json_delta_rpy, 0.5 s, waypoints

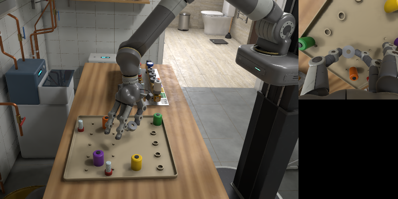R 657 38 65, -4 11 -99, 84 54 2, 34, tips 0 -29 176, 30 106 171, 0 28 178, -30 105 171. Base. Camera 891 944 677, -28 -84 -47, -96 28 6

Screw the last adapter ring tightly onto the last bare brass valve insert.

{"arm": {"position": {"x": 2.6, "y": -1.4, "z": -21.6}, "rotation": {"roll": 11.3, "pitch": 8.2, "yaw": 2.4}, "grip": 0.13, "thumb": {"thumb_x": 0.0, "thumb_y": 5.1, "thumb_z": -1.1}, "index": {"index_x": 0.0, "index_y": -0.1, "index_z": 0.1}, "middle": {"middle_x": 0.0, "middle_y": -8.3, "middle_z": -2.0}, "ring": {"ring_x": 0.0, "ring_y": -0.3, "ring_z": 0.2}}}
